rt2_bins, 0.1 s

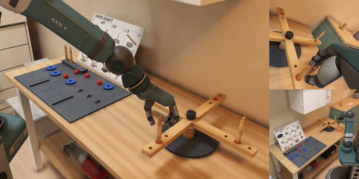R 106 -543 169, 3 -2 -100, 2 -100 2, 27, tips 16 26 124, 24 67 125, 6 67 125. Base. Camera -559 -531 655, 87 9 -49, 11 -99 1

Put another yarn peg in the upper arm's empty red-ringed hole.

0 132 131 143 128 128 130 183 128 128 128 128 128 128 128 128 128 128 128 128
